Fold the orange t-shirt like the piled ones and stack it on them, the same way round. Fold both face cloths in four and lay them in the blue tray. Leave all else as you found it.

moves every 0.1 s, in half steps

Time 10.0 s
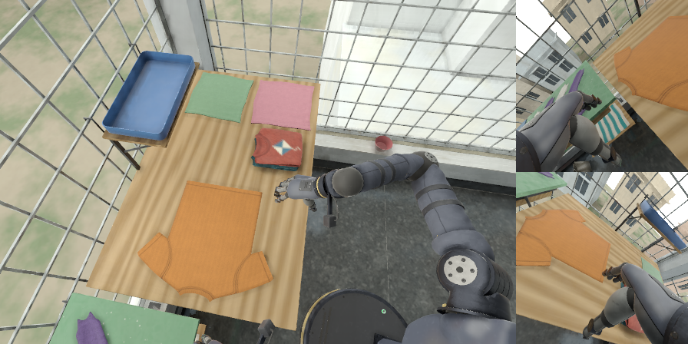C562 R528695325500600500405500530096t515488623i521606624m504606625r487607622l472604602e620676347 L477699229500600500595500470096t515512623i521394624m504394625r487393622l472396602e524711176

hold
R500494500 L500494500
R500482500e500482500 L500482500e500482500
R500466500e502464500 L500468500e502466499
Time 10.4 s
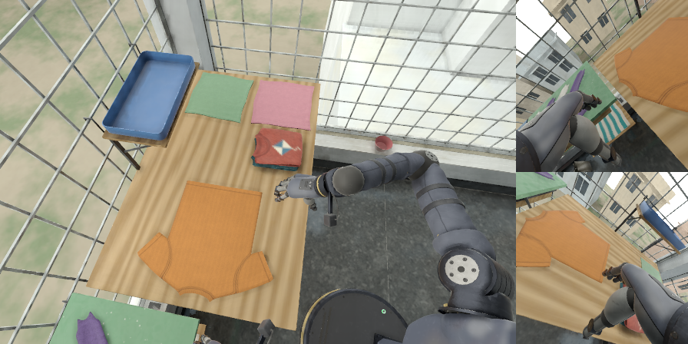C562 R528692325500600500405500530096t515488623i521606624m504606625r487607622l472604602e620675347 L477696229500600500595500470096t515512623i521394624m504394625r487393622l472396602e524710177

R500454500e500456500 L500454498e500456500
R500446498e496458501 L502446499e495452505
R500452500e496460501 L500450500e495454503
R500460500e500460500 L500458500e500458500
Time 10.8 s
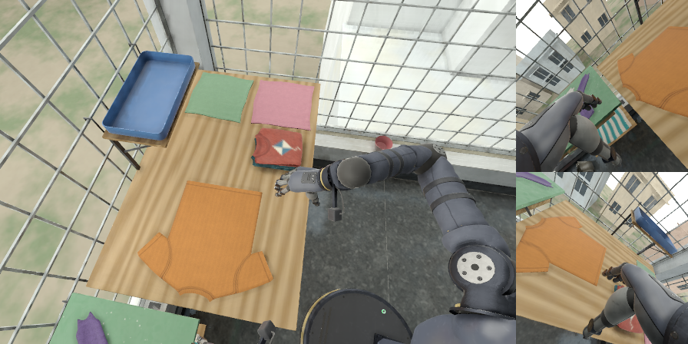C562 R528681325500600500405500530096t515488623i521606624m504606625r487607622l472604602e620665347 L477685229500600500595500470096t515512623i521394624m504394625r487393622l472396602e523700177

R500460500e500458500 L500460500e500460500
R500460498e500460500 L500462500e502462500
R500464498e502460500 L500464500e502462499
R500472500e506460500 L500472500e506466493
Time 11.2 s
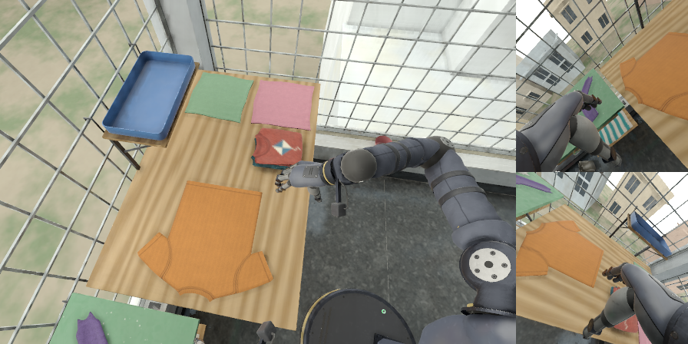C562 R528673324500600500405500530096t515488623i521606624m504606625r487607622l472604602e620657347 L477677229500600500595500470096t515512623i521394624m504394625r487393622l472396602e523691177

hold
hold
R500500500
hold
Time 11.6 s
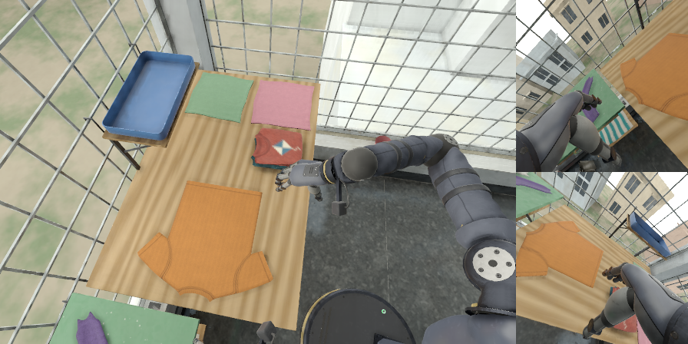C562 R528672325500600500405500530096t515488623i521606624m504606625r487607622l472604602e620654347 L477676229500600500595500470096t515512623i521394624m504394625r487393622l472396602e524689176

hold
R499504489t500503501i500497501m500497500r500497500l500498501 L506502493t500497501i500503501m500503500r500503500l500502501
R495510480t500511501i500489501m500488500r500488500l500491504 L511508488500502500500t500489501i500511501m500512500r500512500l500509504e500506477
R489516470t500512501i500489501m500488500r500488500 L512516485t500488501i500511501m500512500r500512500e498506460
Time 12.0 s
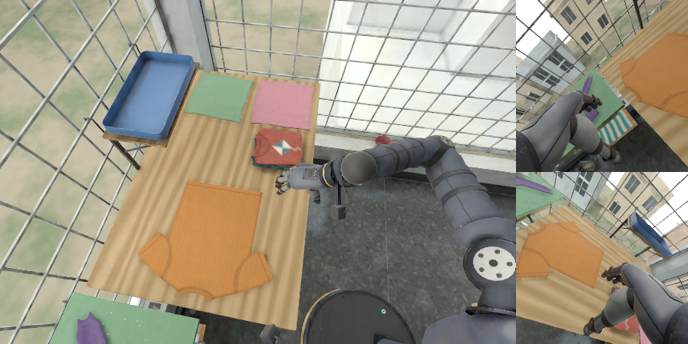C562 R527674322500600500405500530089t515495625i521598626m504599625r487599622l472599605e619655346 L479678228500600500595500469089t515505625i521402626m504401625r488401622l472401605e524690174

R488520466500498500500t500513500i500488500m500488500r500489500 L513518481500502500500t500487500i500512500m500512500r500512500e497504454
R487522462t500511500i500489500m500488500r500488500l501494503 L518520478500504500500t500489500i500511500m500512500r500512500l501506503e498506450
R486526457t500512500i500489500m500488500r500488500l501487503 L523522475t500488500i500511500m500512500r500512500l501513503e499508446
R483528452t500514500i500489500m500488500r500488500l500480503 L523526473500502500500t500486500i500511500m500512500r500512500l501517503e504508443
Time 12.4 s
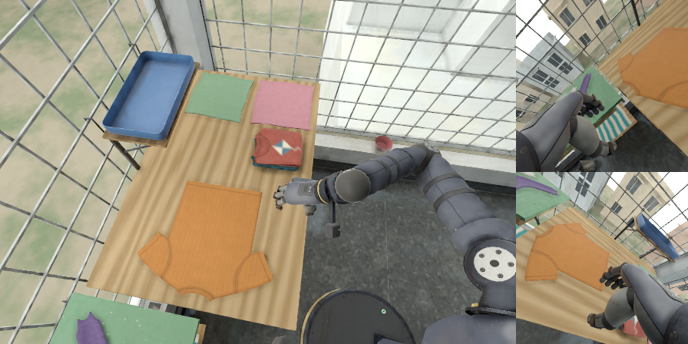C562 R524679313500600500404500529060t515509624i521584626m504584625r488584622l473587609e613661344 L483682223500600500595500467060t515491625i521416626m504416625r488416622l473413609e524691163

R482530450500498500500t500512500i500489500m500488500r500488500l500485501 L523526473500504500500t500488500i500511500m500512500r500511500l500514501e513512450
R482532448t500510500i500490500m500490500r500490500l500496500 L524528471500506498500t500497500i500502500m500501500r500505500l500504500
R483534446500498500500t500506499i500496499m500498499r500494500l500498500 L526530470t501487498i500507499m500504499r500505500l500502500
R481534444t500499500i500497500m500497500r500497500l500498500 L529530468500504500500t500498500i500503500m500502500r500502500l500501500
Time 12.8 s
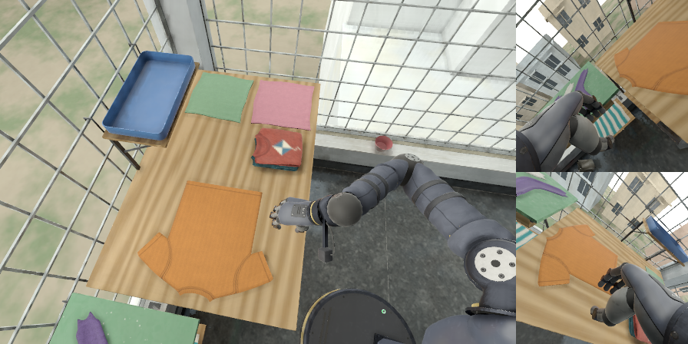C562 R520686302500600500404500528039t515521624i521574625m504575625r488574622l473577610e605669340 L488689216500600500593500464041t516479624i521424625m504422625r488424622l473422609e528695153

R480534441t500503500i500496500m500498500 L529530468500504500500t500491498i500507499m500505499
R480534441500498500500t501514497i500490498m500494499 L527532468500504500500t499504500i500501500m500502500
R480536441t500504500i500498500m500499500 L527532468500504500500t500503500
R481536444t500498500i500502500 L527532468500506500500
